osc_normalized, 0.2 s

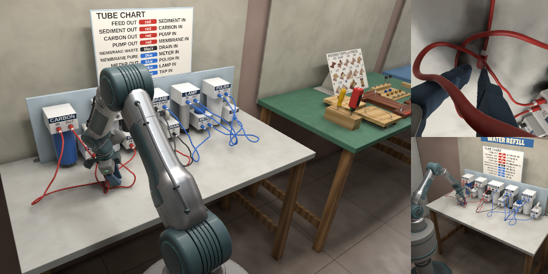R 640 104 23, 24 -24 -94, 93 -21 29, 17. Base. Camera -420 190 796, 80 -35 -49, -37 -93 6

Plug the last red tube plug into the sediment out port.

[-0.013, 0.003, -0.025, 0.000, 0.000, 0.000, 0.69, 0.000, 0.000, 0.000]
